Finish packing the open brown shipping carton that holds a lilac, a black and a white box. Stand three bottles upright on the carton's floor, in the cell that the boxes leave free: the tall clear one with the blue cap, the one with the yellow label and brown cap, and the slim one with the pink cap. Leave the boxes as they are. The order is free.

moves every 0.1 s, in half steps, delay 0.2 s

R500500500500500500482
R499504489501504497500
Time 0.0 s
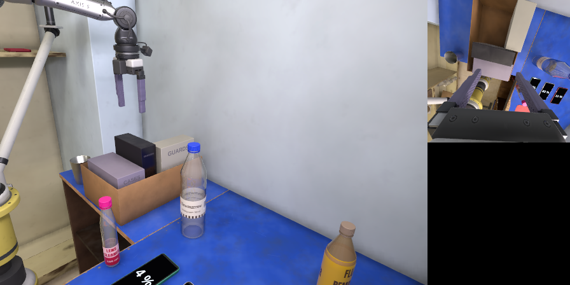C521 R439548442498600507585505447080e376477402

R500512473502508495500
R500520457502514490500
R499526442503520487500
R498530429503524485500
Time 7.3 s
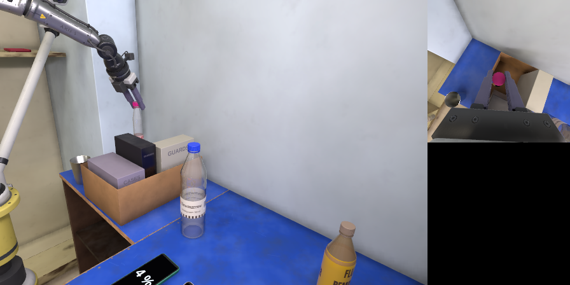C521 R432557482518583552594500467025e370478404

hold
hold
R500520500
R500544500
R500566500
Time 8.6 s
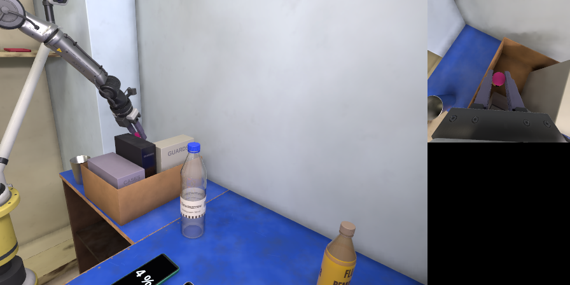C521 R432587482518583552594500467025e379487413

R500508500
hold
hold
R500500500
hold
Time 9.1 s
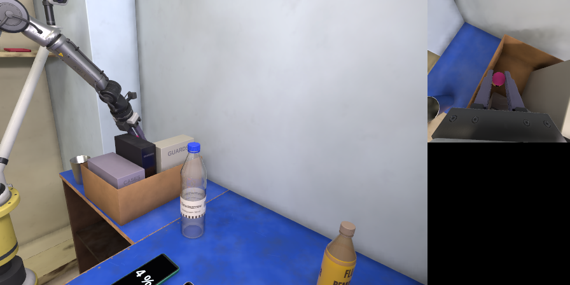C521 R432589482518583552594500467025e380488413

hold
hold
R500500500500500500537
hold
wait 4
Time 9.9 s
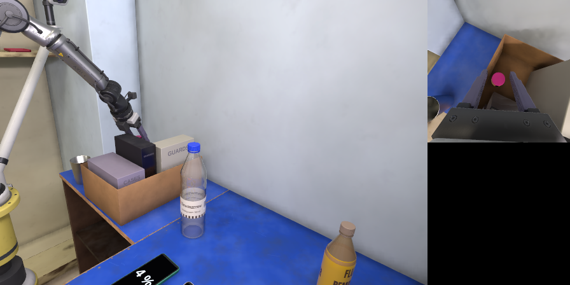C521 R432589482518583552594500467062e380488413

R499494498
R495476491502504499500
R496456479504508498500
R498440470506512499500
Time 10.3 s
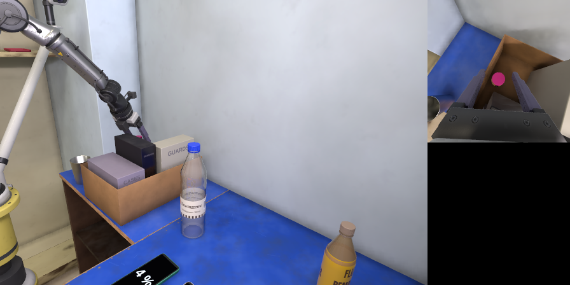C521 R431587481519583552594500466062e378487412

R507426461508518498500
R521420449509522495500
R536422439511526495500
R551432433511526495500
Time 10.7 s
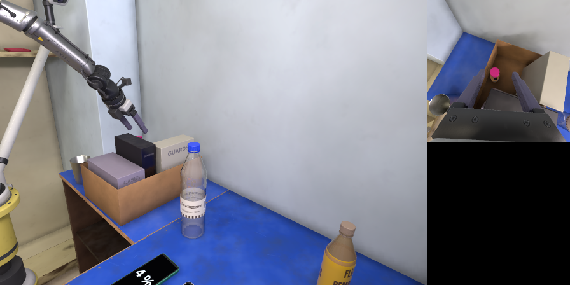C521 R433571472528579554589500454062e368480401

R564444431508526494500
R572456430507526492500
R577466427507526492500
R582474427508524494500
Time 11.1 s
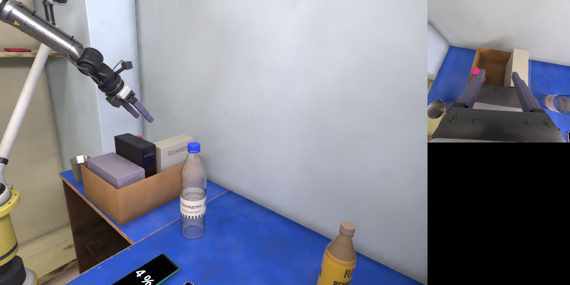C521 R446558457543573553578500437062e363477394

R582480427507524492500
R581484425507522492500
R580488423505522493500
R582492422504520491500
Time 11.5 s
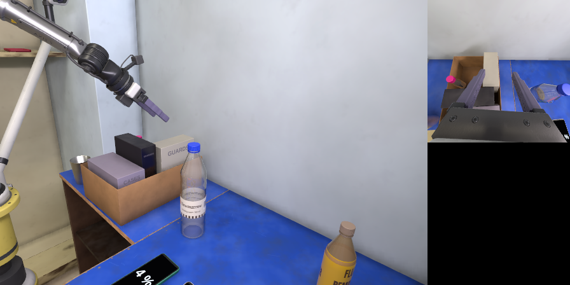C521 R464553440555568549566501424062e366478392

R582496424504520491500
R581500425504520494500
R580504423504520494500
R580504423503520492500
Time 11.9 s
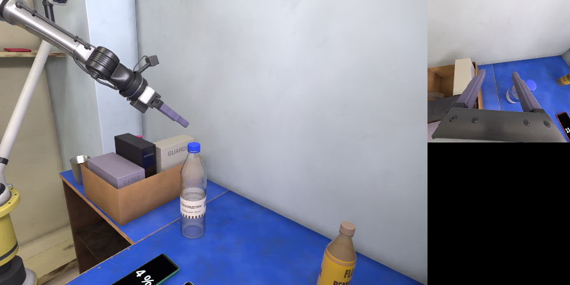C521 R482552423566563542553500415062e376481391

R580508423503520492500
R580510423503518492500
R578512424503518492500
R578516424503520492500
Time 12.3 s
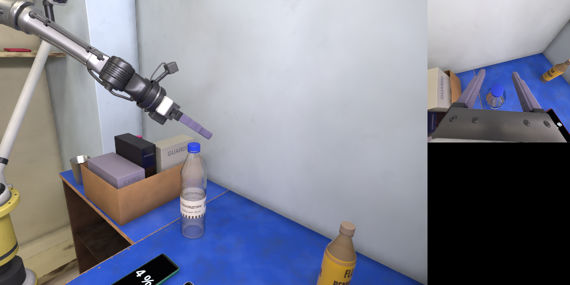C521 R500554406574558533541500409062e387487387

R580518423503520492500
R578522424503520492500
R576524425501520493500
R576526425501520493500
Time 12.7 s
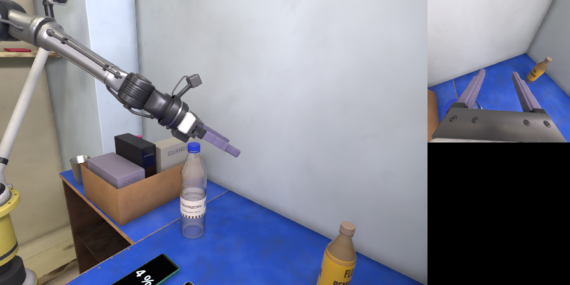C521 R518558388581553523527500404062e400495382

R577526427503520492500
R577528427501520493500
R577530427500520491500
R577532427500520491500
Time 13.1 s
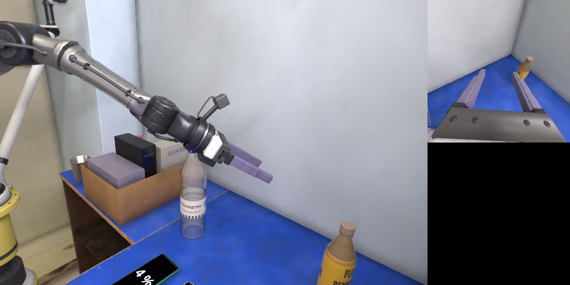C521 R535564372586549511513500401062e414506377

R573530431501518493500
R564524440501516493500
R553520450499514494500
R540514464499510494500
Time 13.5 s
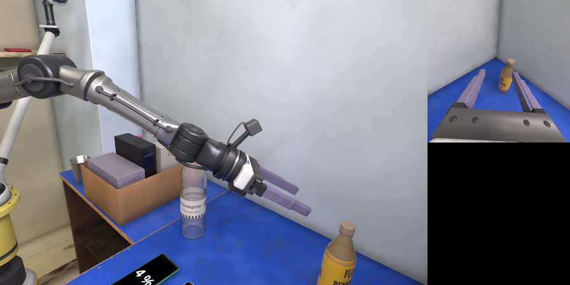C521 R550571356590544499499500400062e427519372

R527508477500506496500
R512502489
R504500498
hold
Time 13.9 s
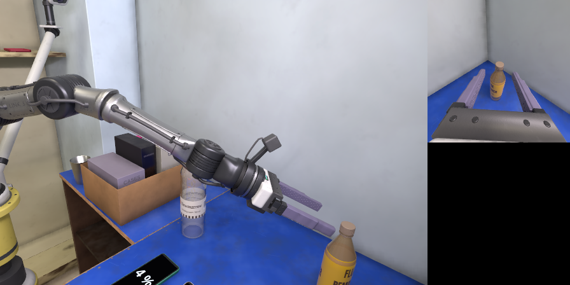C521 R556574351591542495494500400062e431525370

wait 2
R515506499
R530512498
R538518501
R543516500
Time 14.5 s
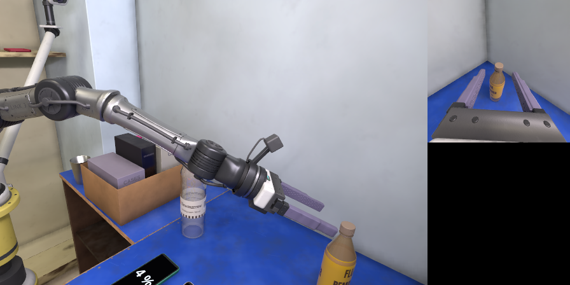C521 R558574350591542495494500400062e434528369

R542518499
R541514497
R532512497
R518512495500502500500
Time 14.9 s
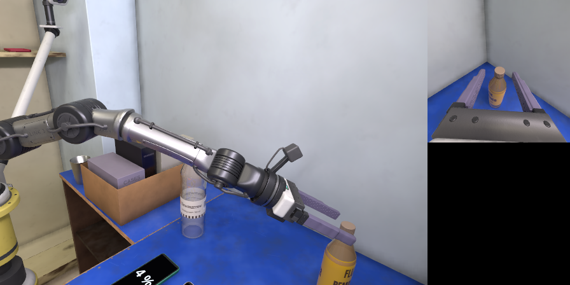C521 R567578350591542495494500400062e441545369

hold
hold
hold
hold
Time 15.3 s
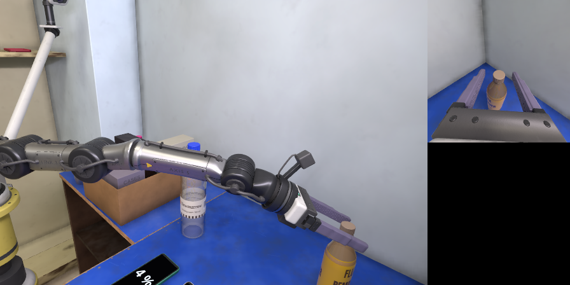C521 R571580350590542494494500400062e443557369

hold
R502502499500500500460
R502502499500500500460
R500500500500500500460
R500496500500500500460
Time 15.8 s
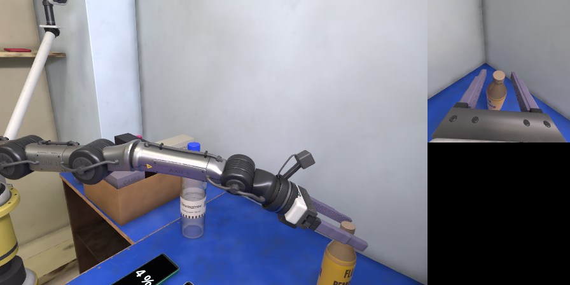C521 R571581349591542494493500400042e443558369

R500498500500500500472
hold
R500498500
R500480504500498500500
R497460511500494500500e494454501
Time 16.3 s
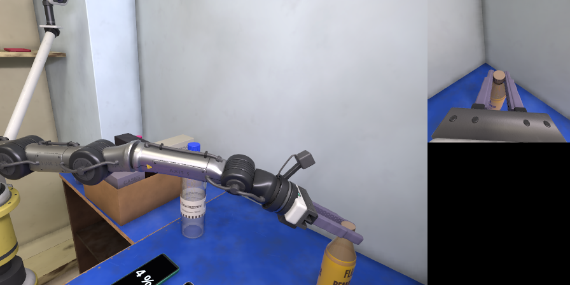C521 R571580349591542494493500400023e443558369

R488440520500492500500e486408503
R481426523500490500500e479398504
R472414532500488500500e472400507
R465412538501486502500e466406508
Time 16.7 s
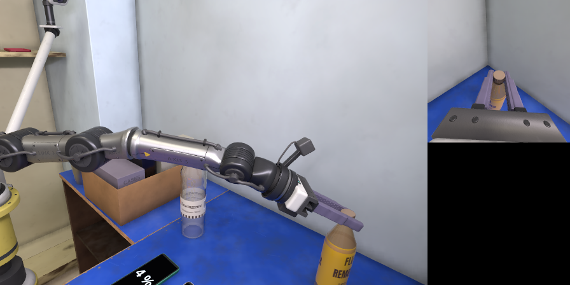C521 R569570353591541498498500400023e440542369

R460410545501484502500
R458416550500484500500
R454420555500484500500
R450424560501484502500
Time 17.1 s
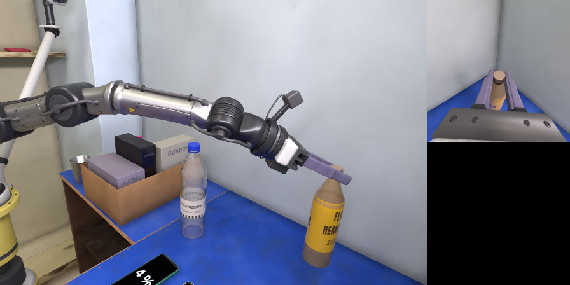C521 R561550362591542508509500400023e432522372

R447430563500484500500
R443436569498482501500
R442442570498482501500
R438446572501484502500
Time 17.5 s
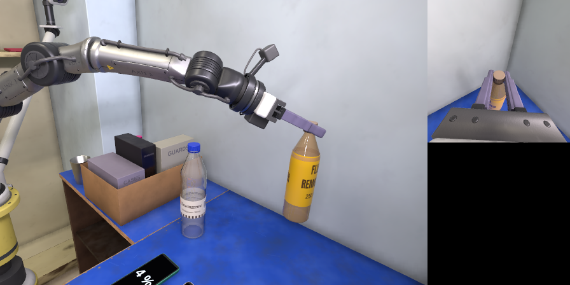C521 R550534375589541519521500402023e421505377

R437450575501484502500
R435454576500482500500
R435458578500482500500
R434462577500482500500
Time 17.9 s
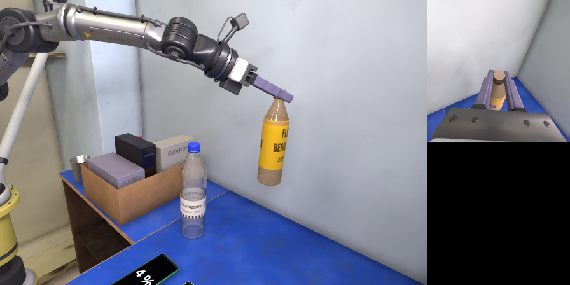C521 R536522392586542530533500406023e408494382

R433464579500482500500
R433468579501482502500
R431470580501484502500
R429474581500482500500
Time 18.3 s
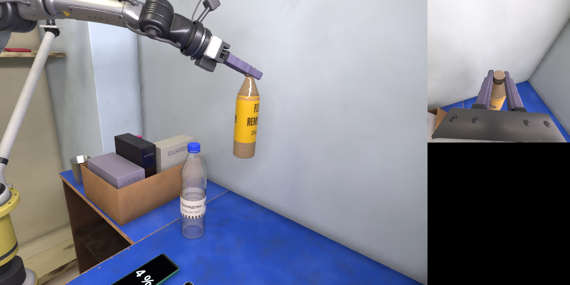C521 R521514410581541541546500411023e396486387

R430480583500482500500
R430486583500482500500
R428490584500482500500
R428494584501482502500
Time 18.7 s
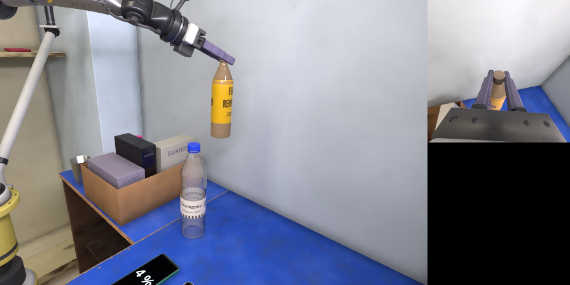C521 R506509428575541551557500418023e385481391

R428500584501482502500
R430506583500482500500
R430512583500480500500
R430518583500480500500
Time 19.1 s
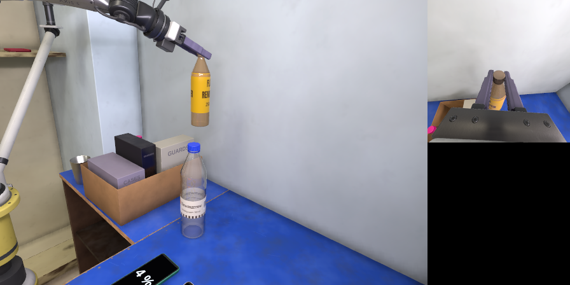C521 R490508447567541561567500426023e375478394

R432528582498480501500
R434534581500482500500
R435542578501482502500
R437548575501482502500
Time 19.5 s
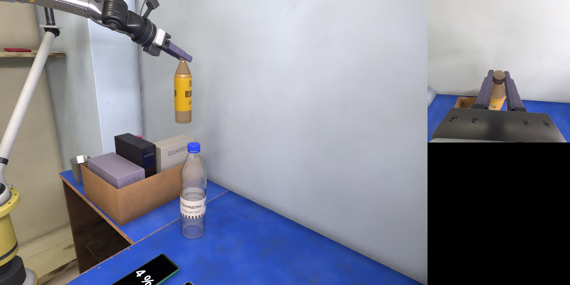C521 R475513465558542570577500436023e370478396

R443556572500482500500
R445562569500482500500
R448568565500482500500
R453572562500482500500
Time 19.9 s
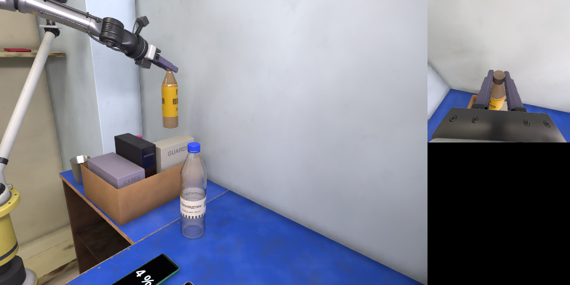C521 R461525482548542577585500447023e370481399

R459570552500486500500
R467560541500488500500
R477548530500490500500
R486536521500494500500
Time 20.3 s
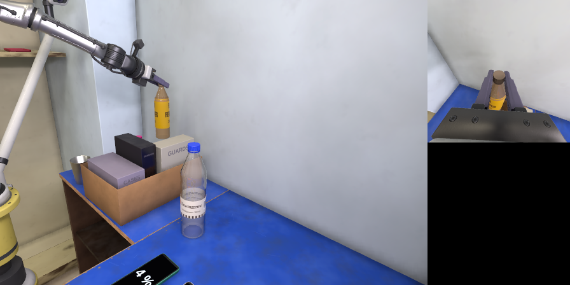C521 R451540495539542582590500457023e373487404

R492518511
R497504504
hold
hold
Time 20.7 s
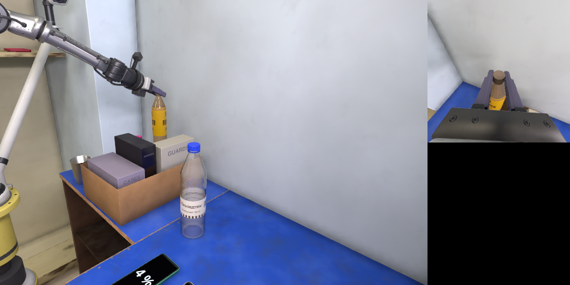C521 R449546499536542584592500461023e374490406

R500522500
R500546500
R500566500
R500576500e514550509
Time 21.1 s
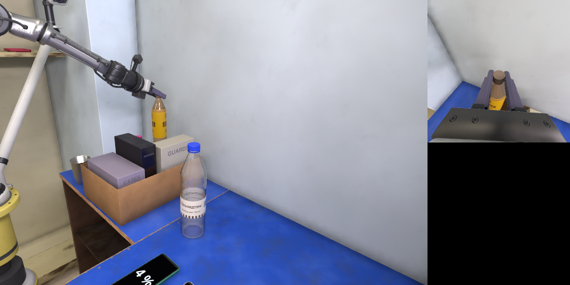C521 R449551499535542584592500461023e375492406

R499584498
R499582498
R500570500
R500554500
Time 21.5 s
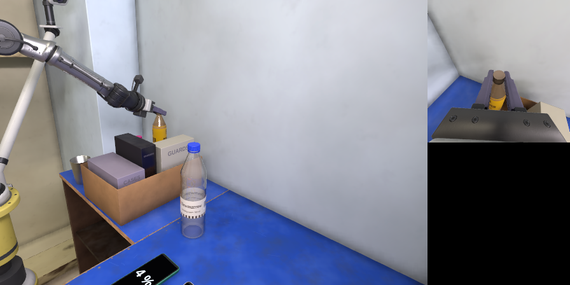C521 R449569499536542584592500461023e378503409

R500538500
R500524500
R500514500
R500508500
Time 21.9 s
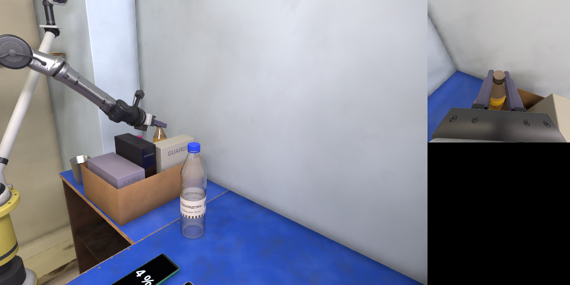C521 R449578499536542584592500461023e380509410

R500504500
hold
hold
R500500500500500500539
hold
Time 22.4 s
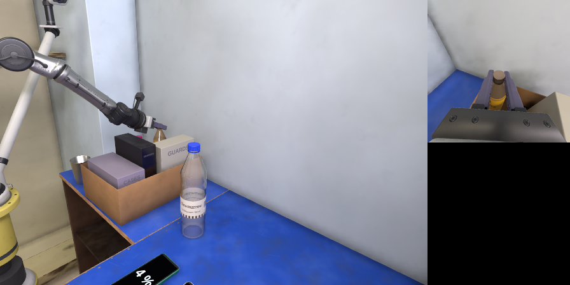C521 R449579499536542584592500461023e380509411

hold
hold
hold
hold
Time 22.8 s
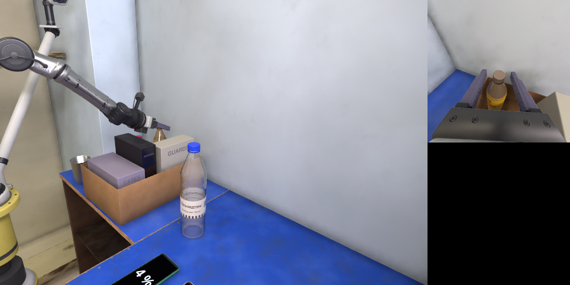C521 R449579499536542584592500461062e380509411

R495494491498500501500
R489484479496504502500
R487472462495508503500
R487464444491512505500
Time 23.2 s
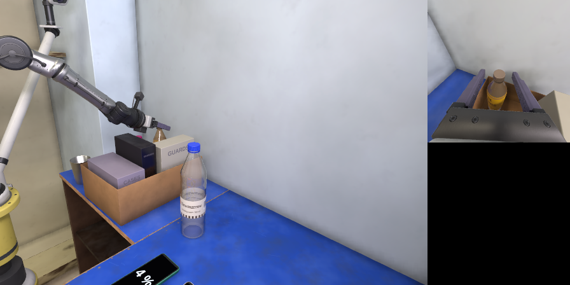C521 R448578497536543583592500460062e378507409

R496462426488516506500
R507464413486520507500
R521468406487522509500
R531470403488522508500
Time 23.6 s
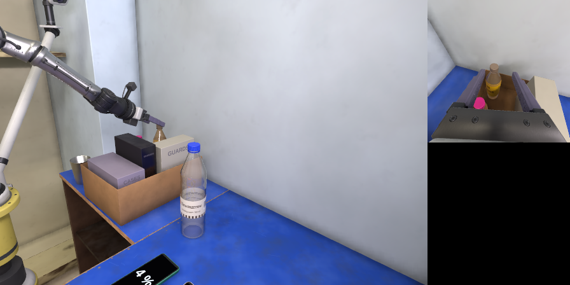C521 R447569481544551574586500449062e370496401

R536476403488522508500
R541478405487522509500
R546482405488522508500
R548482406491524509500
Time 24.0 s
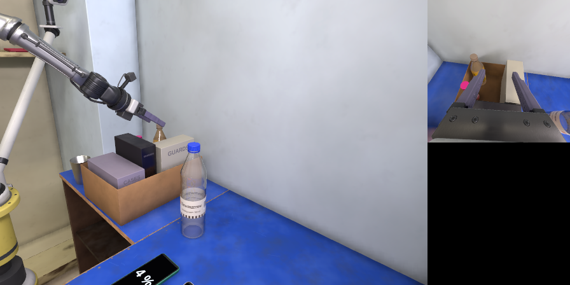C521 R454563460551560561577500436062e367485395

R549482407491526509500
R551484406491526509500
R551486406491528509500
R549486407492532511500
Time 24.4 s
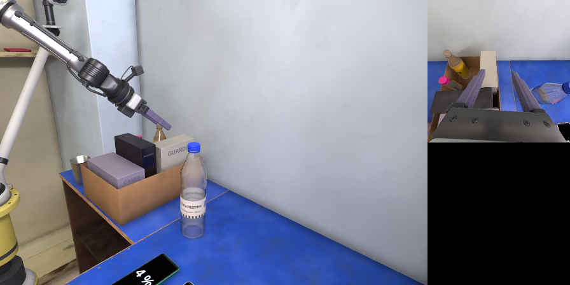C521 R464559439557567547563500423062e369478393

R549488407494534510500
R548490410494534510500
R547490420494532510500
R541492432496528509500
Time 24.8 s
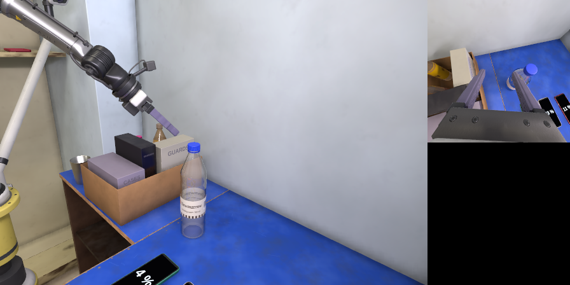C521 R475556418561574529543501410062e373475391

R531496446496522506500
R525496460498516505500
R517498476499510503500
R506500490498504501500
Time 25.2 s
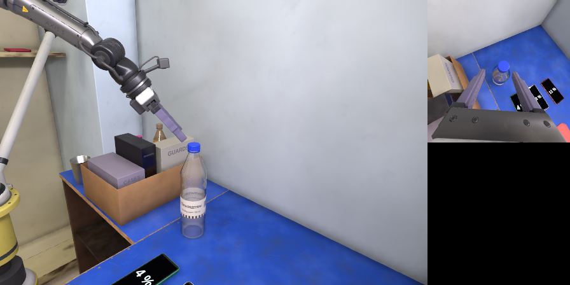C521 R483555406560578517527500404062e378476390

hold
hold
hold
R508512503
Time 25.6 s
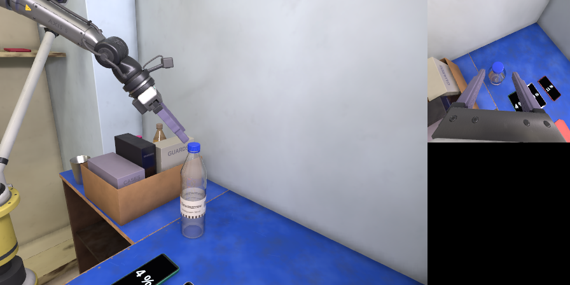C521 R483555405560578515525500403062e379476390

R517524507
R522532509
R525534510
R524534508
R523528506
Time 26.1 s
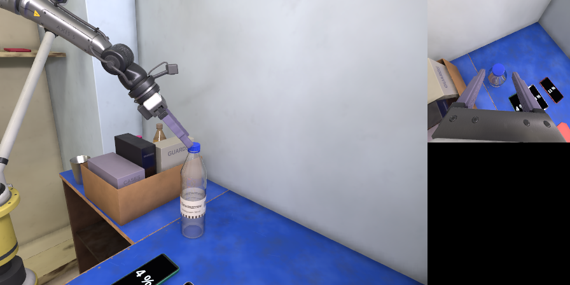C521 R487560406560578515525500403062e386479391

R519524506
R513516504
R505508502
hold
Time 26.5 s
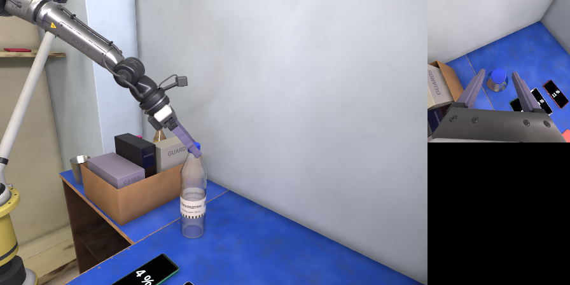C521 R492566407560579515525500403062e391481392

R500500500
hold
R500500500500500500460
R500500500500500500460
R500500500500500500460
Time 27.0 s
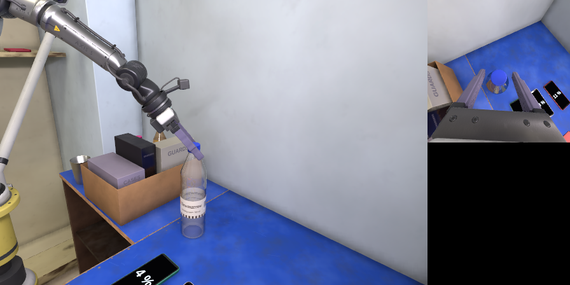C521 R492567408560578515525500403062e392481392

R500500500500500500460
R500500500500500500468
hold
R500496500
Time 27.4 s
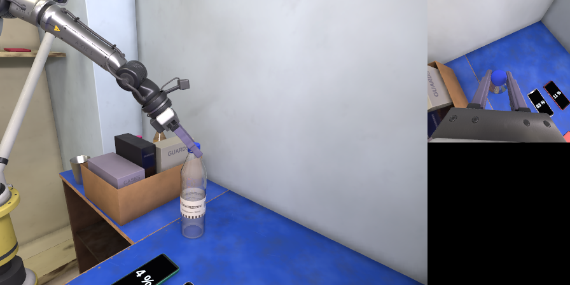C521 R492567408560578515525500403031e392481392

R498480505500498500500
R496458513500494500500
R496436522500488500500
R494422528500484500500
